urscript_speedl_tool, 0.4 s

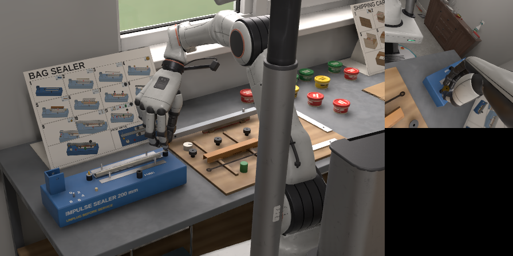R -71 773 1395, 0 100 0, -49 0 -87, 15, tips 21 47 176, 34 84 178, 8 83 178, -15 61 79, -31 59 72. Base. Camera 887, 0 47 88, 100 -1 0

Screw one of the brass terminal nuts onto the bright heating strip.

speedl(in_tool([0.002, 0.001, 0.015, 0.00, 0.00, 0.00]), a=5)
rq_move(254)
set_thumb([0.000, 0.000, 0.000])
set_index([0.000, 0.000, 0.000])
set_middle([0.000, 0.000, 0.000])
set_ring([0.000, 0.000, 0.000])
set_little([0.000, 0.000, 0.000])
set_base([0.000, 0.000, 0.000])
